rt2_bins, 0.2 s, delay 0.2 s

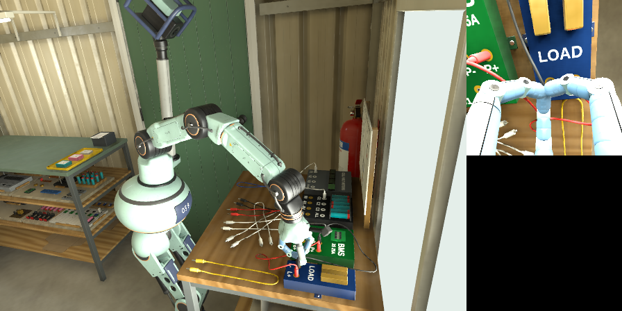R 612 -289 61, 12 6 -99, -62 -77 -12, 0, tips 0 -5 132, 10 3 131, -7 3 133. Base. Camera 714 -1020 711, -33 86 -39, 94 32 -9

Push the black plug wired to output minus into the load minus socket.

0 128 128 131 128 128 128 209 128 123 128 131 130 129 124 131 128 128 128 128
